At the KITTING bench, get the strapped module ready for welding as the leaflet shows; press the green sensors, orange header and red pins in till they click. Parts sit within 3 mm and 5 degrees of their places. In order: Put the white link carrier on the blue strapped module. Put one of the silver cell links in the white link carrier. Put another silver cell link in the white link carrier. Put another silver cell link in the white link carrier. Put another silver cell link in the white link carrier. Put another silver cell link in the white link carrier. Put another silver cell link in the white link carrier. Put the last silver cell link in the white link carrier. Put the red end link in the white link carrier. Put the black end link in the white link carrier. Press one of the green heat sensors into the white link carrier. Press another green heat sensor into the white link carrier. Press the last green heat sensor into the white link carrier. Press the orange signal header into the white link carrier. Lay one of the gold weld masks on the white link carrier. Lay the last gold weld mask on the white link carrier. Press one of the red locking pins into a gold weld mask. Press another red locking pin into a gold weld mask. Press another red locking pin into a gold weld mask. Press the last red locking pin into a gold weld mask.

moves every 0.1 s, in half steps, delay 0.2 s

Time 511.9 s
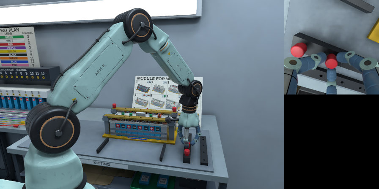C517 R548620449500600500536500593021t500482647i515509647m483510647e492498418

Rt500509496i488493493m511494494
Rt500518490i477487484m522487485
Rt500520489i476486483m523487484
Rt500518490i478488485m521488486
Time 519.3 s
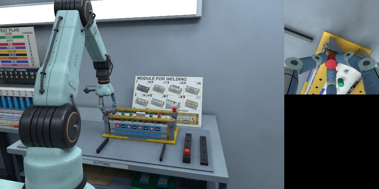C517 R451598499500600500536500593019t500482646i515508646m484509646e445484428

Rt500499500i502501500
Rt500498500i502501500
R500488500m499501500
R502472498t500495501i504503501m496502501
R528468481i504503501
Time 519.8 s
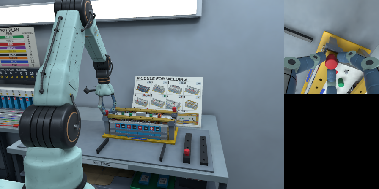C517 R451598498500600500536500593025t500479646i518510646m482510646e445484428

R560476459m497502500
R583488444i502501500
R595500436
R597510434
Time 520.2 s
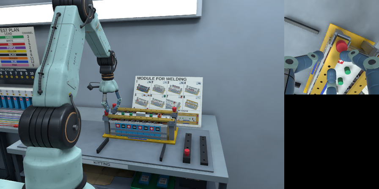C517 R460592493500600500536500593033t500475647i521513647m479512647e447481423

R597514434498502500500
R597516434
R598518432
R595518434
